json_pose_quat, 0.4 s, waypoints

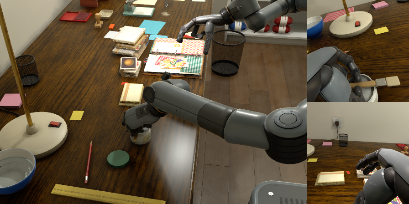R 524 -159 935, 35 45 -82, 91 -38 18, 88, tips 17 -6 124, 28 99 125, 6 100 125, -13 40 66. L 665 153 794, 6 -35 -93, -95 -32 6, 0, tips 17 -33 107, 25 -54 109, 6 -45 66, -13 -42 59. Camera 461 1013 1544, 14 -79 -59, -99 -17 -1
{"right": {"position": [0.524, -0.159, 0.935], "rotation": [0.085, -0.781, -0.550, -0.285], "gripper": 0.088, "thumb": [0.017, -0.006, 0.124], "index": [0.028, 0.099, 0.125], "middle": [0.006, 0.100, 0.125], "ring": [-0.013, 0.040, 0.066]}, "left": {"position": [0.665, 0.153, 0.794], "rotation": [0.126, 0.803, -0.568, 0.129], "gripper": 0.000, "thumb": [0.017, -0.033, 0.107], "index": [0.025, -0.054, 0.109], "middle": [0.006, -0.045, 0.066], "ring": [-0.013, -0.042, 0.059]}}

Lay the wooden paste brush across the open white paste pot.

{"right": {"rotation": [0.085, -0.780, -0.550, -0.287], "gripper": 0.089, "index": [0.029, 0.099, 0.125], "middle": [0.006, 0.100, 0.124]}, "left": {"position": [0.665, 0.153, 0.796], "rotation": [0.127, 0.802, -0.569, 0.128], "gripper": 0.003, "thumb": [0.018, -0.031, 0.107], "index": [0.025, -0.055, 0.109]}}
